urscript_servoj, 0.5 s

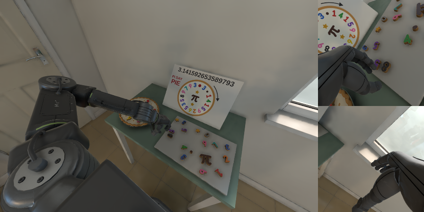R joints 140 67 -125 109 87 -66 41, 521 -318 328, 0 0 -100, 100 0 0, 81, tips 13 -10 103, 18 89 104, 3 90 105, -11 90 102, -24 88 86. L joints 90 74 -114 135 43 -48 54, 410 219 85, -2 2 -100, -91 41 3, 25, tips 13 -21 105, 20 -58 105, 6 -58 106, -8 -33 55, -18 -33 50. Torso joints 710. Base. Camera 120 47 585, 59 41 -69, 57 -82 0
servoj([2.4349, 1.1643, -2.1827, 1.8963, 1.5188, -1.1560, 0.7165]) # right
rq_move(0) # right
set_thumb([0.013, -0.010, 0.103]) # right
set_index([0.018, 0.089, 0.104]) # right
set_middle([0.003, 0.090, 0.105]) # right
set_ring([-0.011, 0.090, 0.102]) # right
set_little([-0.024, 0.088, 0.086]) # right
servoj([1.5713, 1.2986, -1.9942, 2.3507, 0.7451, -0.8447, 0.9403]) # left
rq_move(177) # left
set_thumb([0.013, -0.021, 0.105]) # left
set_index([0.020, -0.058, 0.105]) # left
set_middle([0.006, -0.058, 0.106]) # left
set_ring([-0.008, -0.033, 0.055]) # left
set_little([-0.018, -0.033, 0.050]) # left
set_torso([0.710])
set_base([0.000, 0.000, 0.0000])

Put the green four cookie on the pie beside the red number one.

servoj([2.4401, 1.1660, -2.1804, 1.8989, 1.5216, -1.1612, 0.7164]) # right
servoj([1.5153, 0.6335, -2.0433, 2.2736, 0.5649, -1.4419, 1.9805]) # left
rq_move(176) # left
set_index([0.020, -0.057, 0.105]) # left
set_middle([0.006, -0.059, 0.106]) # left
set_torso([0.709])
